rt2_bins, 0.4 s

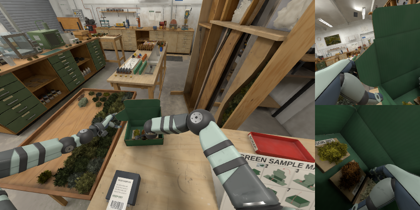R 540 49 13, 4 -1 -100, 100 4 3, 81, tips 12 -11 103, 18 89 104, 3 90 105, -10 90 103. L 547 237 135, 35 -64 -69, -92 -8 -40, 51, tips 13 -8 104, 17 -73 105, 3 -71 105, -10 -71 103. Base. Head 0 43. Camera 131 3 665, 73 0 -68, 0 -100 0

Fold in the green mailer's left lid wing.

0 128 128 128 128 128 128 27 129 130 128 128 128 128 128 128 128 128 128 128 121 96 122 162 85 122 73 128 130 128 128 125 128 128 126 128 128 126 128 128 128 128 128 128
